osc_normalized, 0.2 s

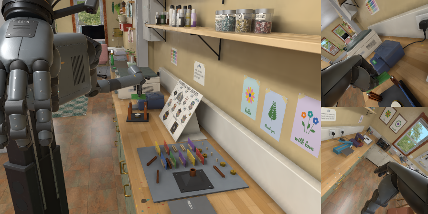R 478 -499 530, -1 0 -100, 50 -87 -1, 96, tips 17 -13 122, 29 106 123, 6 107 125, -18 107 121. L 32 827 159, -2 8 -100, 35 -93 -8, 0, tips 16 -40 123, 24 -53 125, 6 -54 124, -14 -42 57. Base. Camera 740 -762 660, -31 89 -32, 94 33 0

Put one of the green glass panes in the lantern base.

[0.000, 0.000, 0.000, 0.000, 0.000, 0.000, -1.00, 0.000, 0.000, 0.000, 0.000, 0.000, 0.000, 0.000, 0.000, 0.000, 0.000, 0.000, 0.000, -0.042, 0.023, -0.006, -0.004, 0.012, 0.004, 1.00, 0.000, 0.000, 0.000, 0.000, 0.000, 0.000, 0.000, 0.000, 0.000, 0.000, 0.000, 0.000, 0.000, 0.000, 0.000]
